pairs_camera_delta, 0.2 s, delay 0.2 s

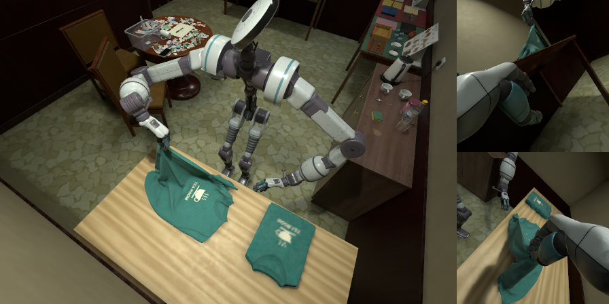R -347 -44 1111, -11 63 77, 86 45 -24, 0, tips 15 58 150, 30 71 156, 5 76 157. L 213 264 1477, -68 55 48, 68 23 69, 56, tips 21 -20 153, 30 -96 154, 6 -96 154. Base. Camera 2012, 5 -56 -83

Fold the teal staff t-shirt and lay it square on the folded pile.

R: position x=+0 y=+0 z=+0 thumb thumb_x=+10 thumb_y=+28 thumb_z=-14 index index_x=-1 index_y=-29 index_z=-14 middle middle_x=+1 middle_y=-21 middle_z=-10 | L: position x=+1 y=-2 z=-5 rotation rx=+0.4 ry=+0.8 rz=-0.5 grip=-6 thumb thumb_x=+0 thumb_y=-5 thumb_z=+0 index index_x=+0 index_y=+3 index_z=+0 middle middle_x=+0 middle_y=+2 middle_z=+0 | base forward=+0 left=+0 turn_left=+0.0
